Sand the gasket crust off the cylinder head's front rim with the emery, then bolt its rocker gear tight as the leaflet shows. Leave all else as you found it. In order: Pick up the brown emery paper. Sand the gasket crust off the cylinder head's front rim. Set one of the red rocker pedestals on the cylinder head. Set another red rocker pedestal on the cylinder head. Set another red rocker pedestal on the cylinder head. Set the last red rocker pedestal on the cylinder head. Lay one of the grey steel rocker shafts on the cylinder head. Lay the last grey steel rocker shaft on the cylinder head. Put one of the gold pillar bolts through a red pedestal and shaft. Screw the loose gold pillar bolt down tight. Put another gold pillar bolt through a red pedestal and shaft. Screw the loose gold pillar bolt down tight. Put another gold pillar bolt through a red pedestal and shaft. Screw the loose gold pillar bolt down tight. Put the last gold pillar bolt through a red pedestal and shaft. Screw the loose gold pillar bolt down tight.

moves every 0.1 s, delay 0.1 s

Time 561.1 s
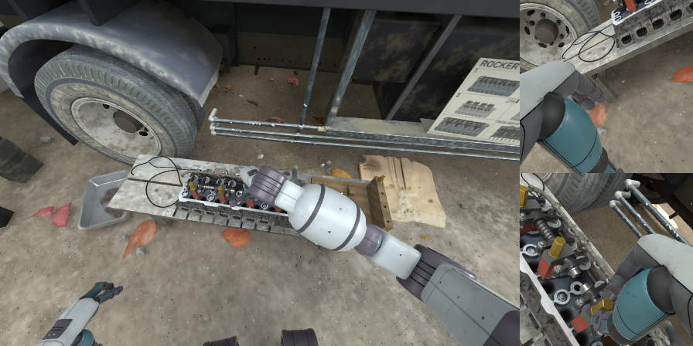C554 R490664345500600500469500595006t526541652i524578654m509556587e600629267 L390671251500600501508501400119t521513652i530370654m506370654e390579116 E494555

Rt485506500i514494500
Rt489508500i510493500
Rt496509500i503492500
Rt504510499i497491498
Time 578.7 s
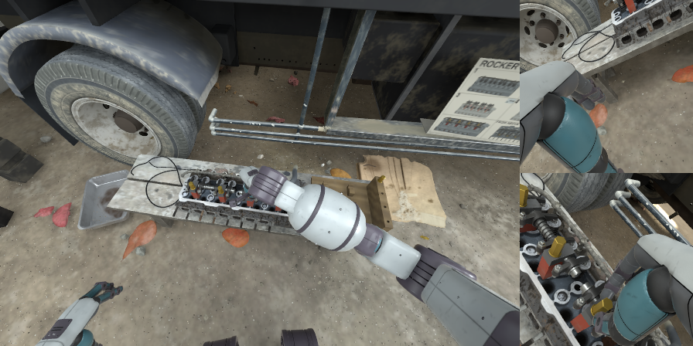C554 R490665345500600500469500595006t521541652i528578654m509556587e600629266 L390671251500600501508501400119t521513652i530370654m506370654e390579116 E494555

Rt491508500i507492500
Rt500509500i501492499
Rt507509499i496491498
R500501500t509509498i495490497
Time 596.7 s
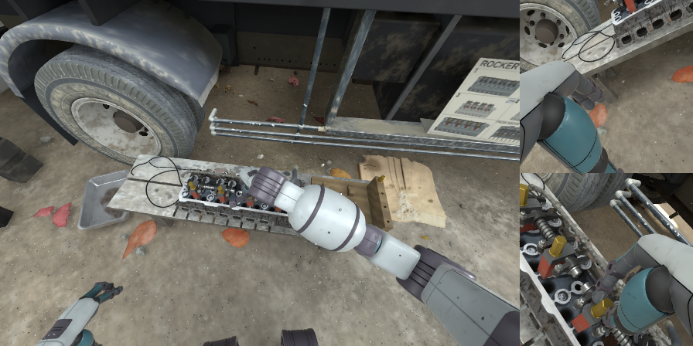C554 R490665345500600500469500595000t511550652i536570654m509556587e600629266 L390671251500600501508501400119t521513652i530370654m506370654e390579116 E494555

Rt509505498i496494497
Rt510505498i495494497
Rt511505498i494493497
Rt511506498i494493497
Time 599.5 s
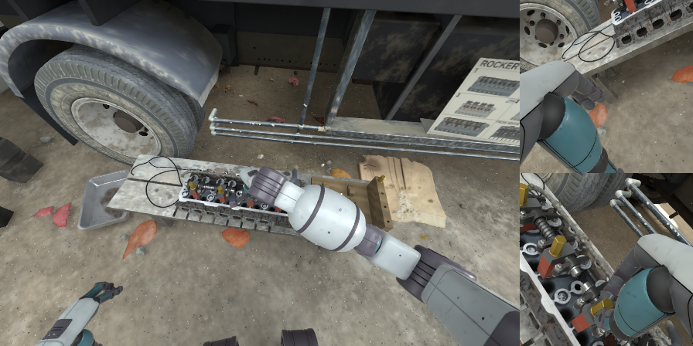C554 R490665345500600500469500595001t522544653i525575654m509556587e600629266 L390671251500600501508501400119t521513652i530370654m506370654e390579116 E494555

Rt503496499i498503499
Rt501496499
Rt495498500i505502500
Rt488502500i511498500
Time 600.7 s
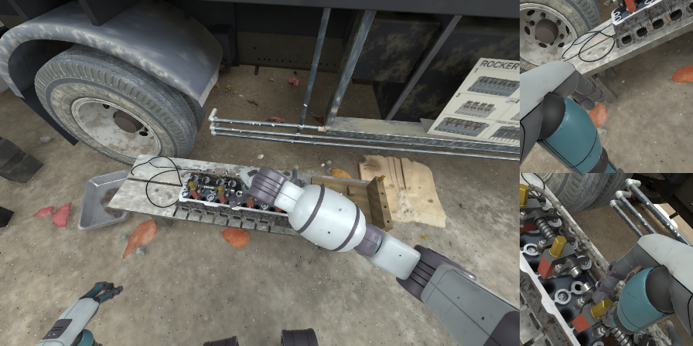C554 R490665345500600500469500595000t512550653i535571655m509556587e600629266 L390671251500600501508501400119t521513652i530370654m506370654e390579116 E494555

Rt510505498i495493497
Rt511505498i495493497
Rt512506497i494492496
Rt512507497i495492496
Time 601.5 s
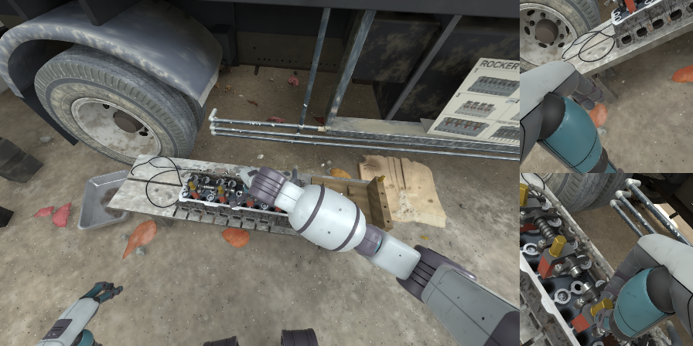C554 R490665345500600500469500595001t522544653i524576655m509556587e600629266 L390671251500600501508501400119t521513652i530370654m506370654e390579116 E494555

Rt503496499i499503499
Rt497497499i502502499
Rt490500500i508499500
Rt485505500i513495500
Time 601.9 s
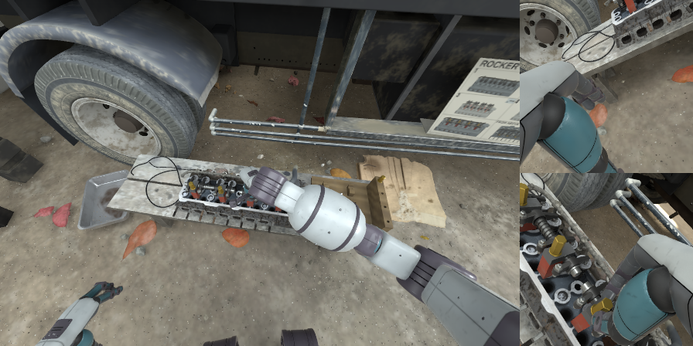C554 R490665345500600500469500595006t524541652i525579654m509556587e600629266 L390671251500600501508501400119t521513652i530370654m506370654e390579116 E494555

Rt486508500i513493500
Rt494508500i507492499
Rt502509500i500491499
Rt508510499i495490498
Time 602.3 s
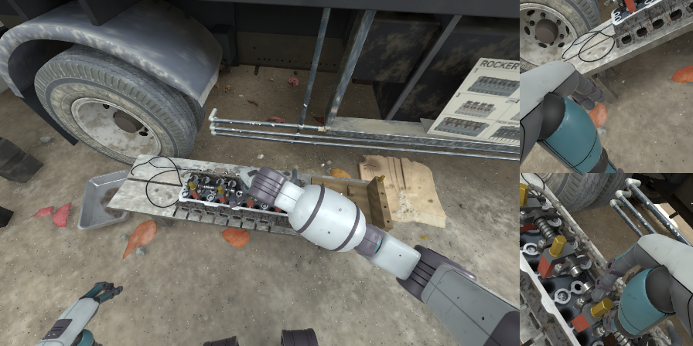C554 R490665345500600500469500595000t510548652i539571654m509556587e600629266 L390671251500600501508501400119t521513652i530370654m506370654e390579116 E494555

Rt509506499i494492498
hold
Rt509505499i495494497
Rt510505499i495494497
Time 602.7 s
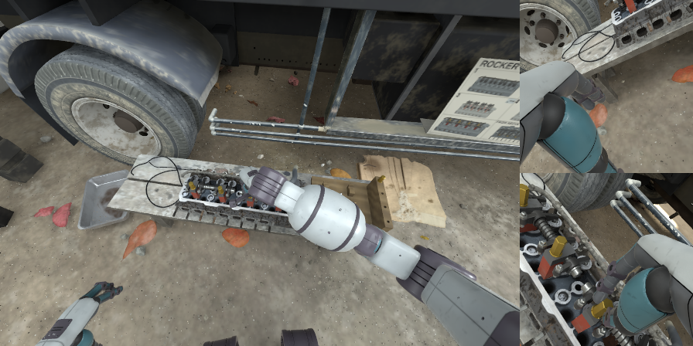C554 R490665345500600500469500595000t512549652i535571655m509556587e600629266 L390671251500600501508501400119t521513652i530370654m506370654e390579116 E494555

Rt511505498i495494497
Rt512506498i494493497
Rt513506497i494492496
Rt514507498i495492497
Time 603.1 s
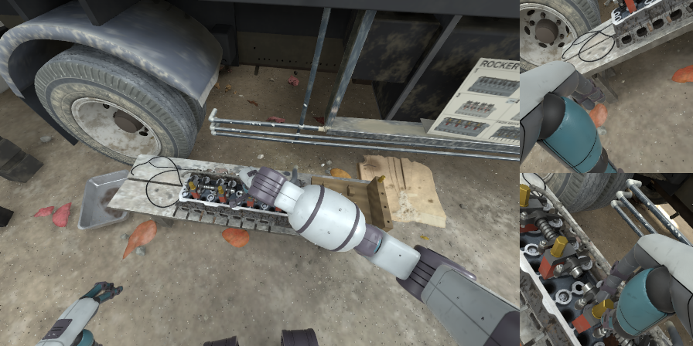C554 R490665345500600500468500595000t513547652i530574655m509556587e600629266 L390671251500600501508501400119t521513652i530370654m506370654e390579116 E494555

R502500500
Rt510499500i498499499
Rt507497500i499502500
Rt506494500i498504500
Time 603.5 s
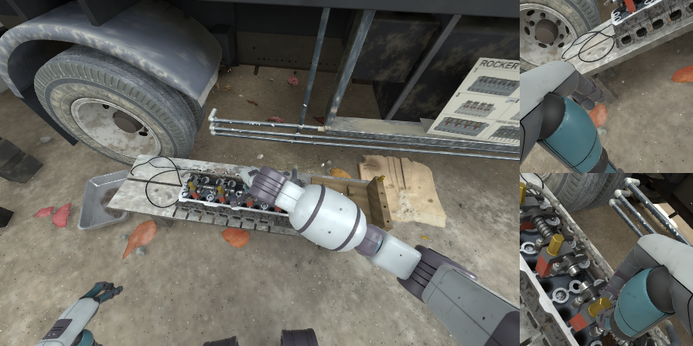C554 R491665345501600500469500595001t521545652i525576654m509556587e600629266 L390671251500600501508501400119t521513652i530370654m506370654e389579116 E494555

R498500499t502497500i500503500
Rt494499500i506500500
Rt487503500i512497500
Rt485507500i514493500
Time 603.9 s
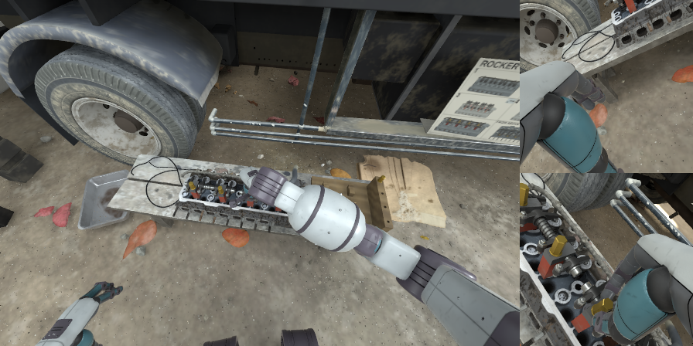C554 R490665345500600500469500595007t522540653i527579655m509556587e600629266 L390671251500600501508501400119t521513652i530370654m506370654e390579116 E494555

Rt490508500i509492499
Rt498509499i502492498
Rt505510499i496491498
Rt508510498i494490497
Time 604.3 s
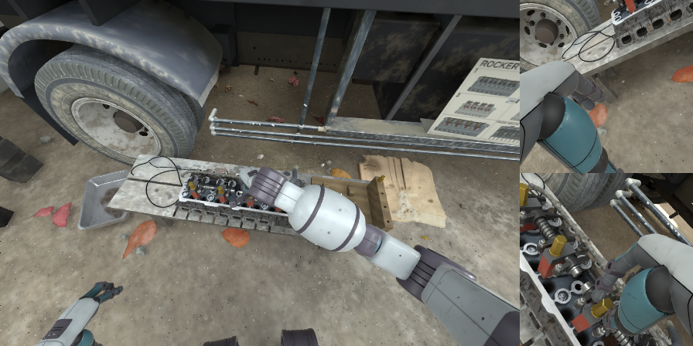C554 R490665345500600500469500595000t510549652i538571654m509556587e600629266 L390671251500600501508501400119t521513652i530370654m506370654e390579116 E494555

Rt508505499i495493498
Rt509505499
Rt510505499i496494498
Rt510505498i495494497
Rt511505498i494494497
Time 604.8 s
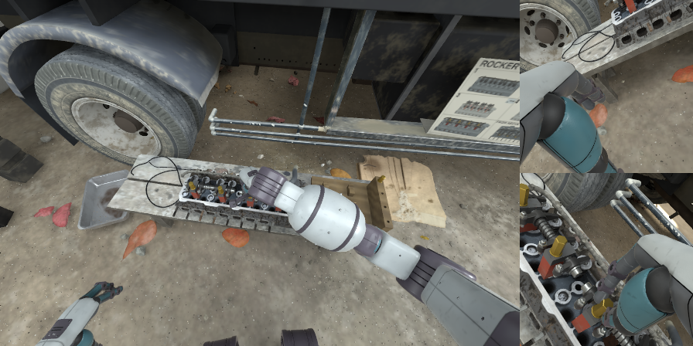C554 R490665345500600500469500595000t512549652i534572654m509556587e600629266 L390671251500600501508501400119t521513652i530370654m506370654e390579116 E494555

Rt512506497i494493496
Rt513507498i494492497
Rt514508498
hold
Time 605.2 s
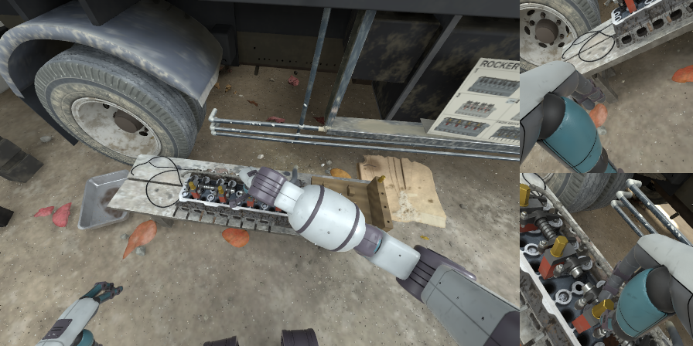C554 R490665345501600500469500595000t516546652i526576654m509556587e600629266 L390671251500600501508501400119t521513652i530370654m506370654e390579116 E494555

Rt508507498i500492498
Rt506500499i500498499
Rt506494500i499504500
hold
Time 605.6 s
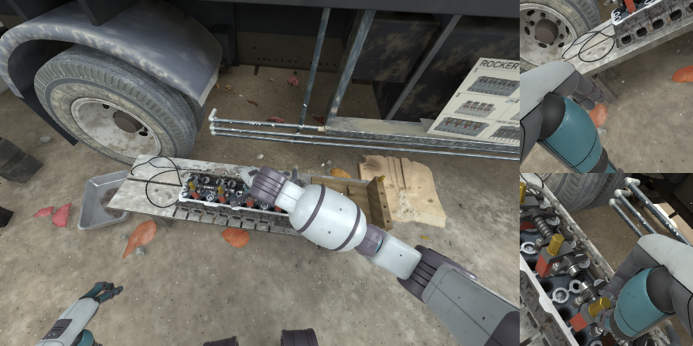C554 R491665345501600500469500595000t520545652i524575654m509556587e600629266 L390671251500600501508501400119t521513652i530370654m506370654e390579116 E494555

Rt504497500
Rt500499500i501501500
Rt498499500i502501500
Rt501500500i499500500
Rt499499500i499499500m500499502
Rt497498501m500499505
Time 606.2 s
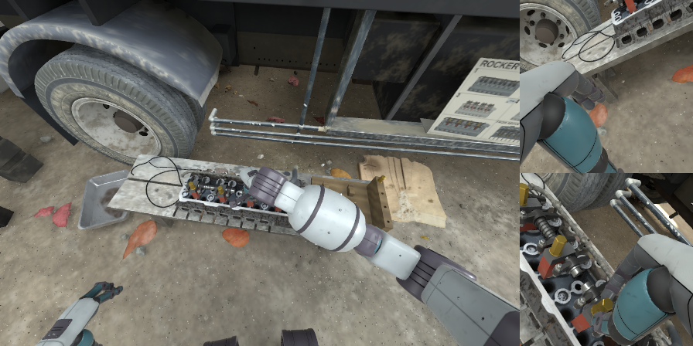C554 R490665345500600500469500595007t525540652i525579654m509556587e600629266 L390671251500600501508501400119t521513652i530370654m506370654e390579116 E494555

Ri500499501m500499505
Rt497497501i500501501
R500501500i500501500
hold
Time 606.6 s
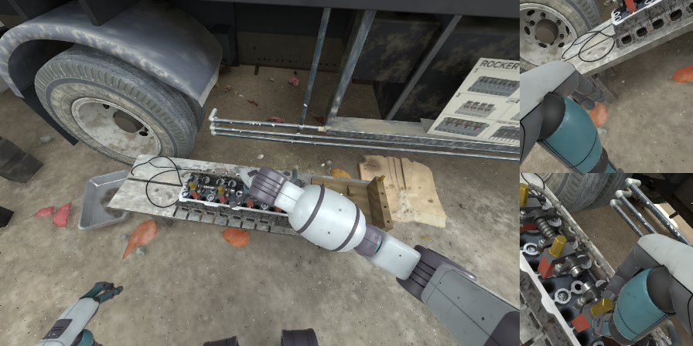C554 R490665345500600500469500595008t522538653i523579655m509555592e600629266 L390671251500600501508501400119t521513652i530370654m506370654e390579116 E494555

hold
hold
R500501500
hold
R500501500
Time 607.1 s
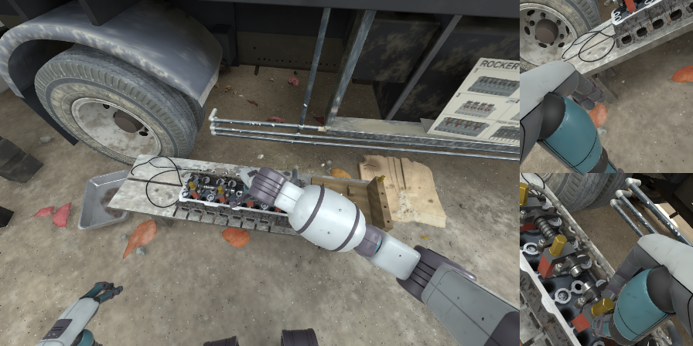C554 R490666345500600500469500595010t522537653i523579655m509555593e600629266 L390671251500600501508501400119t521513652i530370654m506370654e390579116 E494555

hold
R500501500
hold
R500501500
R500501500
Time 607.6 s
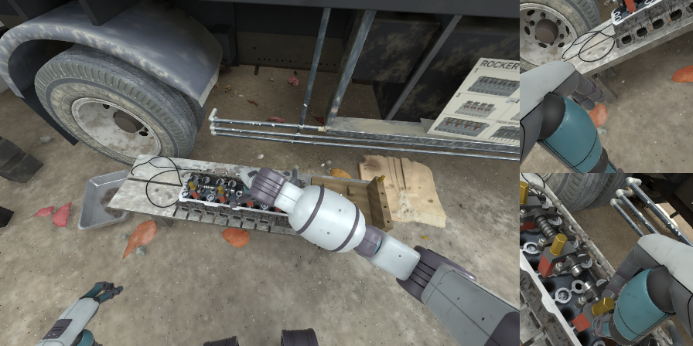C554 R490666345500600500469500595010t522537653i523579655m509555593e600630266 L390671251500600501508501400119t521513652i530370654m506370654e390579116 E494555

hold
R500501500
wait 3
R500499500
R500498500
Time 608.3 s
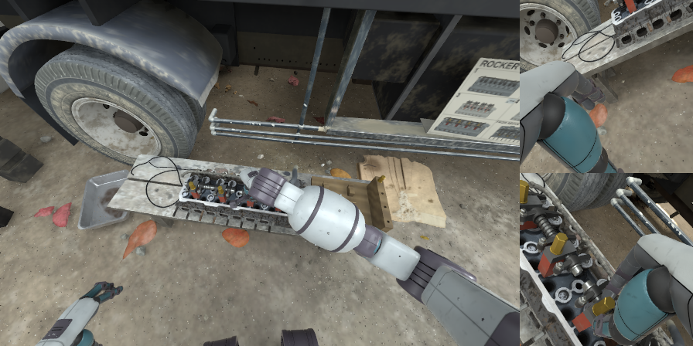C554 R490667345500600500469500595010t522537653i523579655m509555593e600630266 L390671251500600501508501400119t521513652i530370654m506370654e390579116 E494555

R500498500
R500498500
R500498500
R500498500
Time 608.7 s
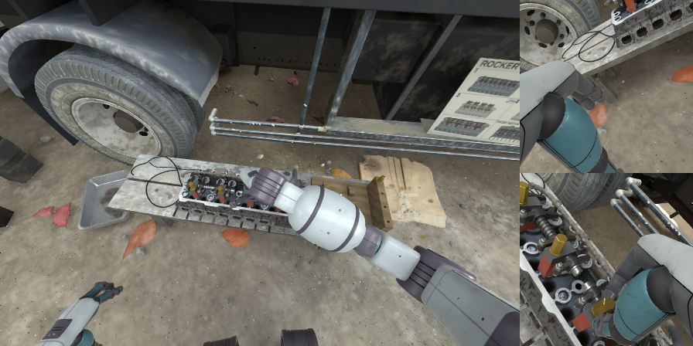C554 R490666345500600500469500595010t522537653i523579655m509555593e600630266 L390671251500600501508501400119t521513652i530370654m506370654e390579116 E494555

hold
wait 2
Rt500504500i500498500
Rt500506500i500496501
hold
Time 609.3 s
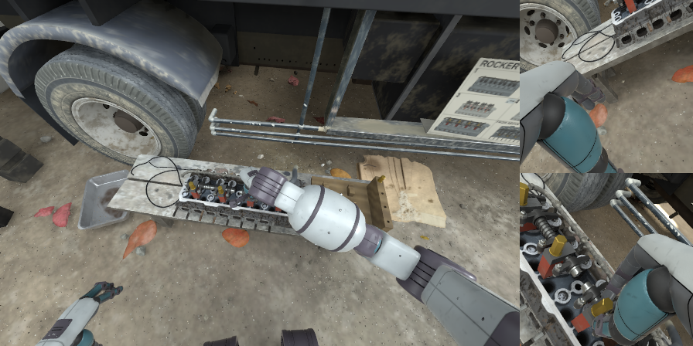C554 R490665345500600500469500595009t522537653i523579655m509555593e600629266 L390671251500600501508501400119t521513652i530370654m506370654e390579116 E494555

Rt500505500i500499500
Rt500501499i501498499
Rt500504498i501493498
Rt500507498i501489498m500500496
Rt501509498i502487497
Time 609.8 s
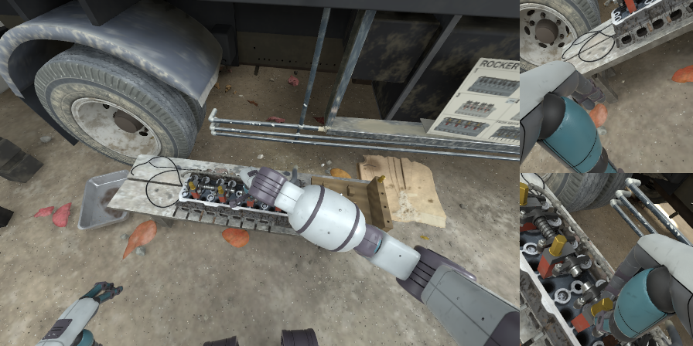C554 R490666345500600500469500595003t522542653i524577655m509555593e600629266 L390671251500600501508501400119t521513652i530370654m506370654e390579116 E494555

Rt501509498
Rt501510497i502488496m500500496
Rm500500496
Rm500500496
Rm500500496
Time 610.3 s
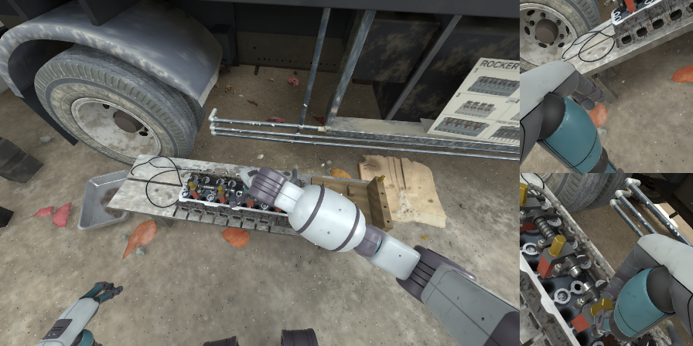C554 R490666345500600500469500595002t522543653i524575655m509555586e600629266 L390671251500600501508501400119t521513652i530370654m506370654e390579116 E494555

hold
R500500500m500500496
hold
Rm500500497
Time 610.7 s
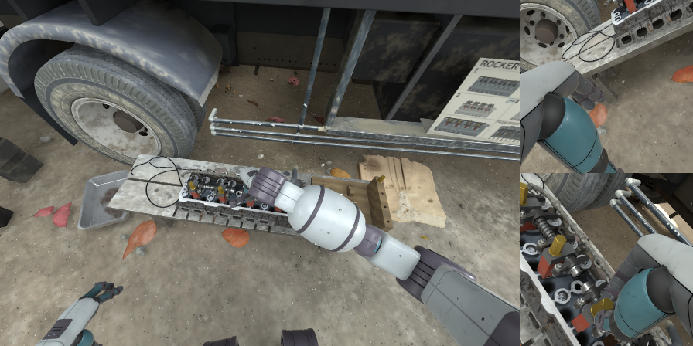C554 R490666345500600500469500595002t522543653i524576655m509555582e600629266 L390671251500600501508501400119t521513652i530370654m506370654e390579116 E494555

hold
hold
R500500500500503500500
R500500500500509500500
R500500500500514500500
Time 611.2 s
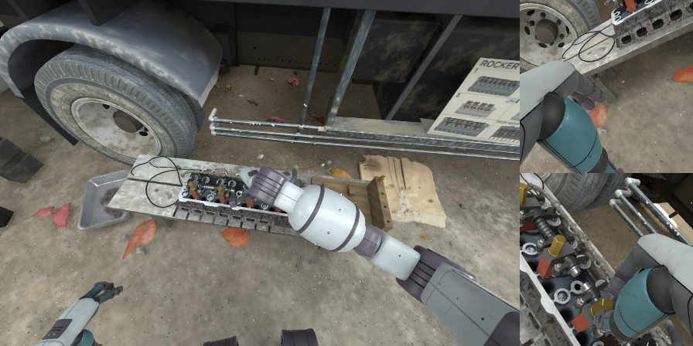C554 R490666345500600500470500595002t522543653i524575655m509555579e599630266 L390671251500600501508501400119t521513652i530370654m506370654e390579116 E494555

R500500500500516500500
R500500500501516500500
R500500500501517499500
R500500500500517499500
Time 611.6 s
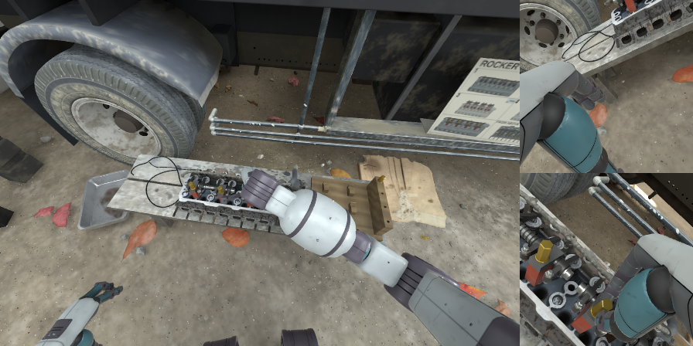C554 R490666345500600500491500600001t520543653i524574655m509555579e592634262 L390671251500600501508501400119t521513652i530370654m506370654e390579116 E494555

R500500500500516499500
R500500500500516499500
R500500500500494500500t504510497m500501499
hold
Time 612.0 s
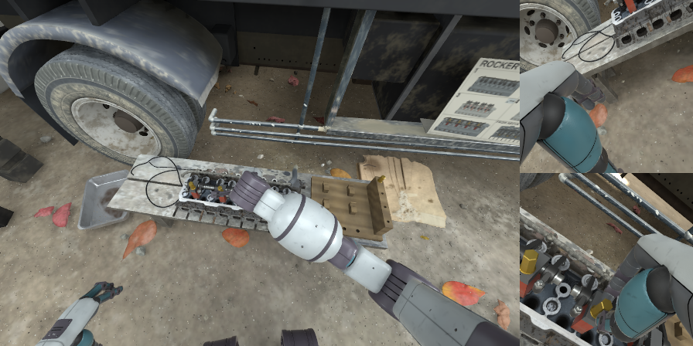C554 R490665345500600500515500599001t519543653i524574655m509555579e583639260 L390671251500600501508501400119t521513652i530370654m506370654e390579116 E494555

hold
hold
hold
Rt501506499i501495499
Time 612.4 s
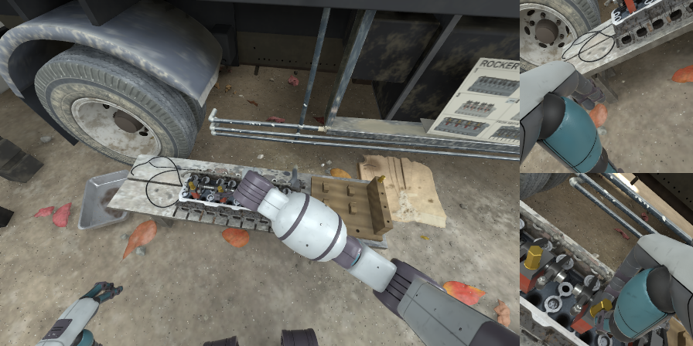C554 R490666345500600500504500600002t521542653i524574655m509556578e587637260 L390671251500600501508501400119t521513652i530370654m506370654e389579116 E494555

Rt501500500i500499500
Rt500499500i500501500
hold
Rt500499500i500501500
Rt500499500i500501500
Rt500498500i499502500
hold
Ri500501500m500500502
Rt500499500m500499506
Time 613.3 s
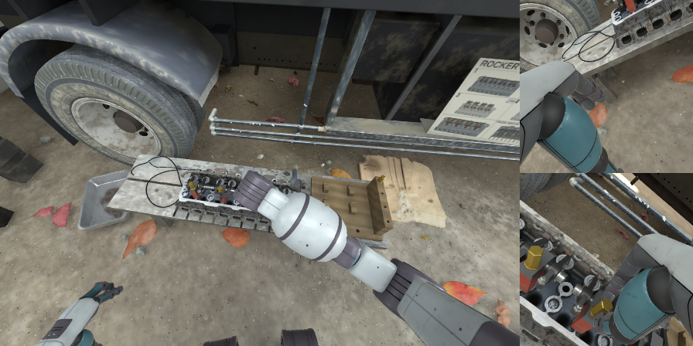C554 R490666345500600500504500600007t521539653i523577655m509556578e587637260 L390671251500600501508501400119t521513652i530370654m506370654e390579116 E494555

Ri500501500m500499505
Rm500499508
Rm500501505
Rm500501505
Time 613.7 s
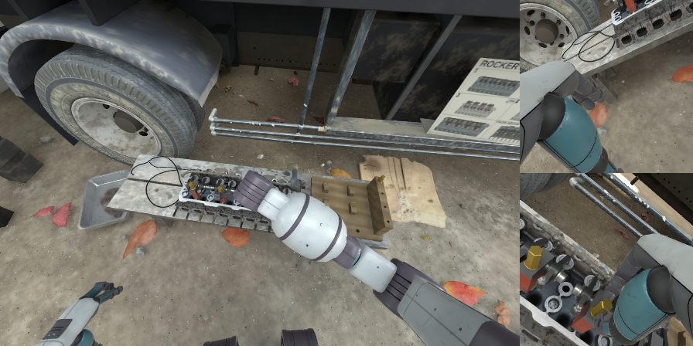C554 R490666345500600500504500600007t521538653i524578655m509555584e587637260 L390671251500600501508501400119t521513652i530370654m506370654e390579116 E494555

Rm500500503
Rm499500503
hold
R500500500500499500500m500500502
hold
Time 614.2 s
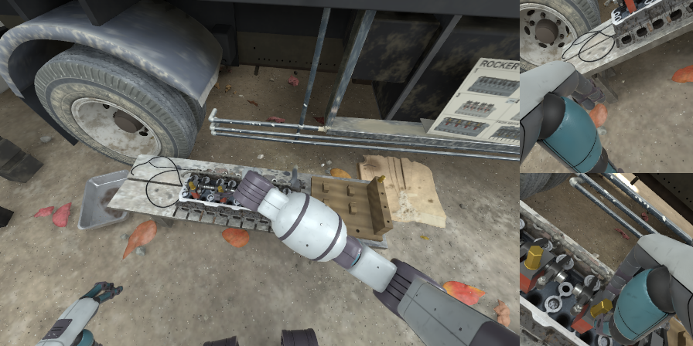C554 R490666345500600500504500600008t521538653i524578655m508555591e587637260 L390671251500600501508501400119t521513652i530370654m506370654e390579116 E494555

R500500500500499500500m500499502
R500500500500499500500
hold
R500500499
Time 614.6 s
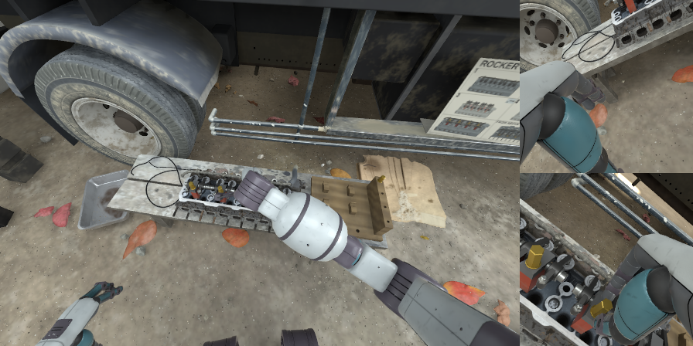C554 R490666345500600500502500600007t521538653i524578655m508554593e587637260 L390671251500600501508501400119t521513652i530370654m506370654e390579116 E494555

hold
hold
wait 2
Rt500503500i500496500
Rt500505500i500495500
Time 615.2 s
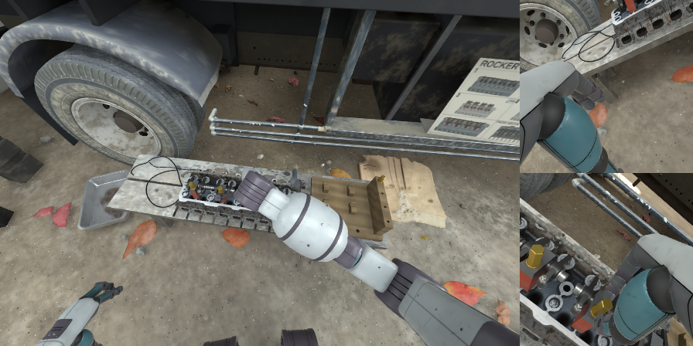C554 R490666345500600500502500600007t521538653i524578655m508554593e588637260 L390671251500600501508501400119t521513652i530370654m506370654e390579116 E494555

Ri500495500
Rt500504500i500499500
Rt500501499i500496499
Rt500505498i501492498m500500498
Rt501509497i502488496m500499496
Rt501510497i502488496
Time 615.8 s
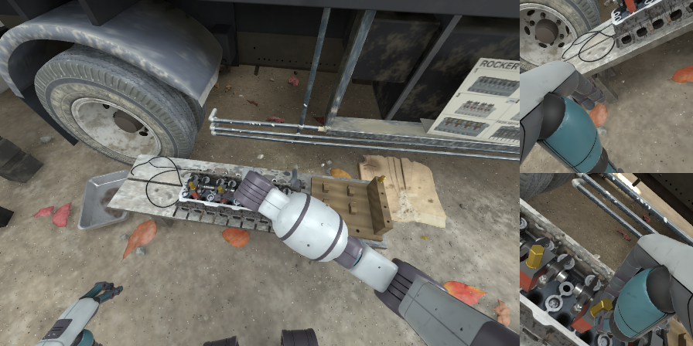C554 R490665345500600500502500600002t521542653i524575655m508554593e588637260 L390671251500600501508501400119t521513652i530370654m506370654e390579116 E494555

Rm500500496
Rm500500496
Rm500500496
Rm500500496
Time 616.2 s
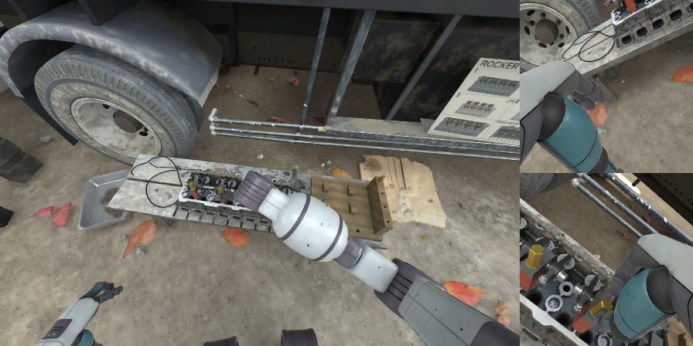C554 R490666345500600500502500600001t521543653i524574655m508554587e588637260 L390671251500600501508501400119t521513652i530370654m506370654e390579116 E494555

hold
Rm500500496
hold
Rm500500496
